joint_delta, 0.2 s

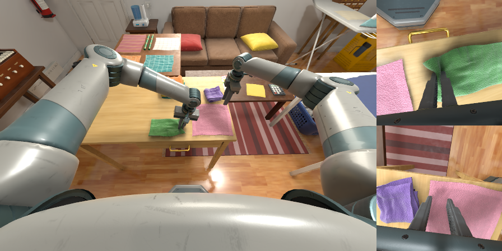R joints 74 35 -85 77 81 -80 -48, 698 -239 838, 0 7 -100, -100 -1 0, 36. L joints 87 8 -120 95 83 -75 90, 535 46 777, 0 26 -97, 0 97 26, 9. Torso joints 728. Base. Head 0 57. Camera 126 -2 1439, 54 0 -84, 0 -100 0

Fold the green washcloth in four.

R500499500500500500501500 L498501499499499501499496 E500499
